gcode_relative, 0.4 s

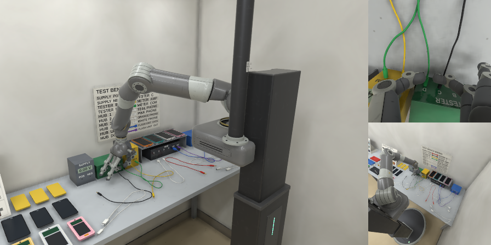R 647 221 39, 12 -3 -99, -16 99 -5, 14, tips 0 -20 159, 30 115 165, 0 17 159, -30 115 165. Base. Camera -560 854 721, 71 -64 -30, -67 -74 1

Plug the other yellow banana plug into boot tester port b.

G91 G1 X-20.7 Y-0.3 Z17.0 A0.0 B0.0 C3.2 S28.1
M100 (thumb) 0.0 -0.4 -1.4
M100 (index) 0.0 5.0 -3.7
M100 (ring) 0.0 4.1 -4.5
